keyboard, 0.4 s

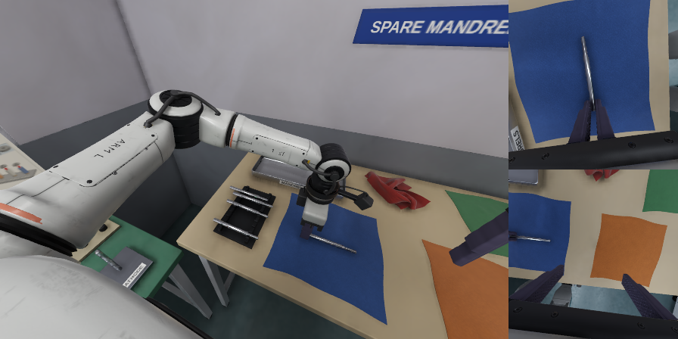R 415 299 98, 0 100 0, 91 0 -42, 128. L 152 463 266, 0 100 0, -40 0 -92, 11. Base. Head 25 40. Camera 1329, 0 64 77, 100 0 0

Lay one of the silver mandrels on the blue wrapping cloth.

L> z15
